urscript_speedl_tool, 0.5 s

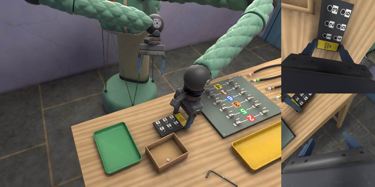R 48 592 728, -6 82 -57, -99 0 11, 93. L 166 648 500, -11 99 -5, -43 0 90, 73. Camera 671, 0 71 70, 100 0 0

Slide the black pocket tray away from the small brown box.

speedl(in_tool([0.000, 0.000, 0.000, 0.00, 0.00, 0.00]), a=5) # right
rq_move(39) # right
speedl(in_tool([0.045, 0.058, 0.001, 0.07, 0.01, -0.64]), a=5) # left
rq_move(110) # left
